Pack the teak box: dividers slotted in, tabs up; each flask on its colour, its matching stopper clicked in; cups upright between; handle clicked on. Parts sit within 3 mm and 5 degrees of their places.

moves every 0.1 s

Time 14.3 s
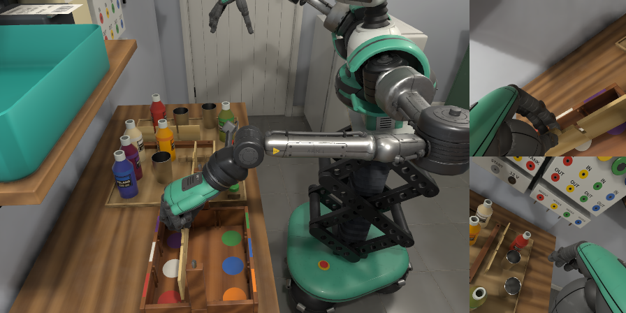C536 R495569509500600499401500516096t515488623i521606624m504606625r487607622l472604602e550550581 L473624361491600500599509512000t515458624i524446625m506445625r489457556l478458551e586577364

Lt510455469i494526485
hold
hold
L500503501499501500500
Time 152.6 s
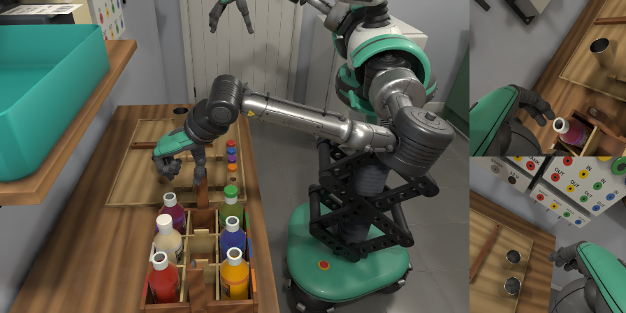C536 R495569509500600499401500516096t515488623i521606624m504606625r487607622l472604602e550550581 L473607377501600498590499456041t515481624i524425625m506426625r490460566l479461560e574578366

L523493549
L522503549
L521512548501501500500
L519519547
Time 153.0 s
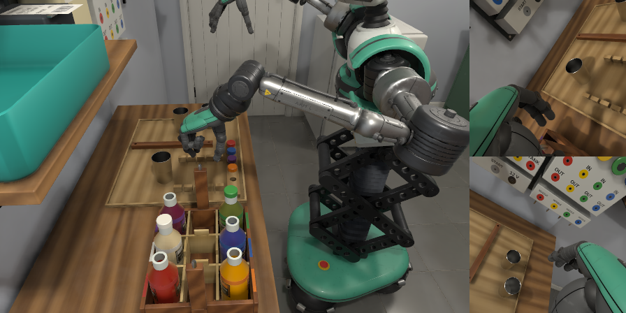C536 R495569509500600499401500516096t515488623i521606624m504606625r487607622l472604602e550550581 L482609401500600498590499456041t515481624i524425625m506426625r490460566l479461560e581577365

L518524546e505503499
L517526545
L515526544501501500500
L514529544
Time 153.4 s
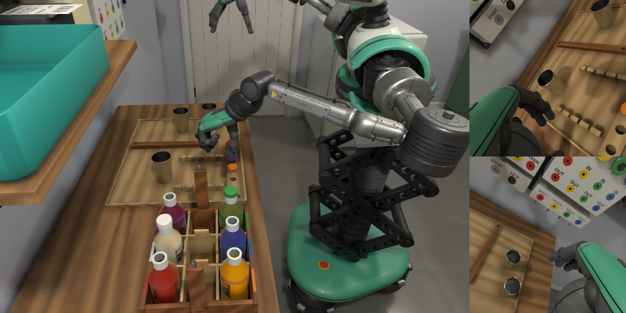C536 R495569509500600499401500516096t515488623i521606624m504606625r487607622l472604602e550550581 L489620420500600499589499455041t515481624i524425625m506426625r490460566l479461560e582578364

L514532543t500501500i500499500m500499500
L513533541
L512532539
L510529535
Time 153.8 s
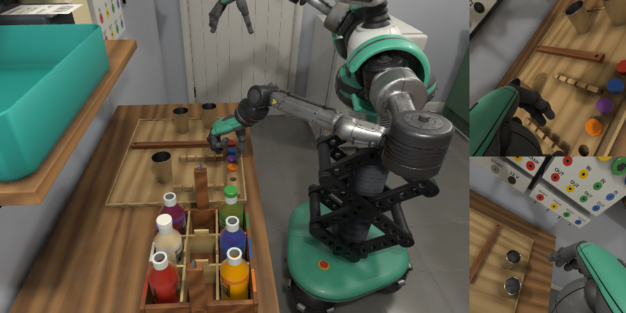C536 R495569509500600499401500516096t515488623i521606624m504606625r487607622l472604602e550550581 L494633436501600499589499455042t515482624i524424625m506425625r490460566l479461560e576580365

L509526529
L507521522
L505515515
L502508508
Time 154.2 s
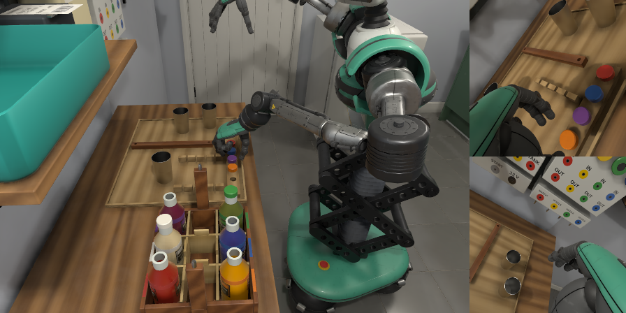C536 R495569509500600499401500516096t515488623i521606624m504606625r487607622l472604602e550550581 L496643446500600499589499455042t515482624i524424625m506425625r490460566l479461560e569583367

hold
hold
hold
hold
L500507500t500497500i500502500m500502500
